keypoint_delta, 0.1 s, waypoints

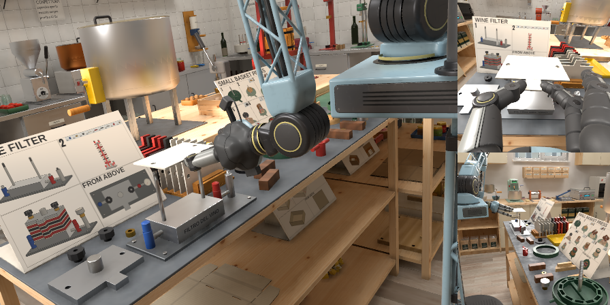R -102 278 871, -73 30 62, 65 0 76, 25, tips 0 -26 175, 30 99 175, 0 23 178, -30 100 175. Base. Camera 472, -4 30 95, 99 13 0

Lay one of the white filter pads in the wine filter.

R501526500507498511489498489t500520492m500468485r500500500
